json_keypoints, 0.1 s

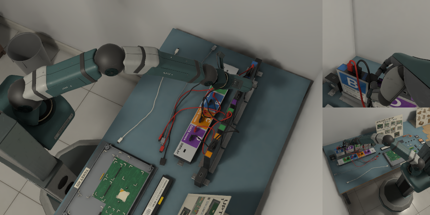R 567 -607 147, 54 1 -84, 3 -100 1, 10, tips 18 30 107, 18 63 108, 6 45 63. Base. Camera -192 -764 1431, 36 28 -89, 49 -87 -7
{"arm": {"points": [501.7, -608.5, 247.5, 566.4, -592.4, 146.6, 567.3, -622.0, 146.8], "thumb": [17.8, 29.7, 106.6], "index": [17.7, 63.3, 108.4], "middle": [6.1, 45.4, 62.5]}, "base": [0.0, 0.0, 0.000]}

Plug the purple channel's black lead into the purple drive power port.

{"arm": {"points": [495.6, -605.7, 240.2, 568.9, -597.9, 145.0, 568.3, -617.9, 145.0], "thumb": [17.8, 33.2, 105.1], "index": [18.7, 58.8, 106.3], "middle": [6.1, 44.3, 65.1]}, "base": [0.1, 0.0, 0.000]}
